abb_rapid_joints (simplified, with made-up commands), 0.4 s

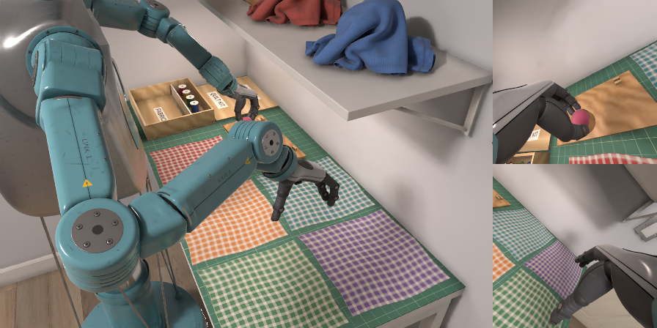R joints -22 67 17 126 50 -62 31, 383 -403 1030, 0 0 -100, 100 0 0, 96, tips 15 -12 123, 21 106 124, 4 106 125. L joints 71 28 -102 94 30 -77 106, 504 143 915, 0 0 -100, -92 -38 0, 32, tips 16 -21 124, 21 -69 125, 4 -69 126. Torso joints 421. Base. Camera 53 -920 1587, 31 74 -59, 91 -41 -4
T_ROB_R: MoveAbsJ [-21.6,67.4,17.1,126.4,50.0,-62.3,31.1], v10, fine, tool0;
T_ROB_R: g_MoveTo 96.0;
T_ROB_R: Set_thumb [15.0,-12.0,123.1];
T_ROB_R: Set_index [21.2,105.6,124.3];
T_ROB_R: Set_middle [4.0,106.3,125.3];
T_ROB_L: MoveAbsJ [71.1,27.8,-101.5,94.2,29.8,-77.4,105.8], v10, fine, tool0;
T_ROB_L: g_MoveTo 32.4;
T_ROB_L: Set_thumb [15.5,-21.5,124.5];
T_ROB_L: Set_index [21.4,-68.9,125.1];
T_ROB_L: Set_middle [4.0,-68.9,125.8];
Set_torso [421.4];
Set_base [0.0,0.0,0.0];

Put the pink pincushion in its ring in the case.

T_ROB_R: MoveAbsJ [-21.5,67.4,17.0,126.4,49.9,-62.3,31.1], v10, fine, tool0;
T_ROB_L: MoveAbsJ [70.3,36.3,-101.2,100.4,29.7,-80.8,111.0], v200, fine, tool0;
T_ROB_L: g_MoveTo 17.8;
T_ROB_L: Set_thumb [15.6,-32.6,122.4];
T_ROB_L: Set_index [20.5,-63.3,123.4];
T_ROB_L: Set_middle [4.3,-63.3,124.0];
Set_base [0.0,0.1,0.0];
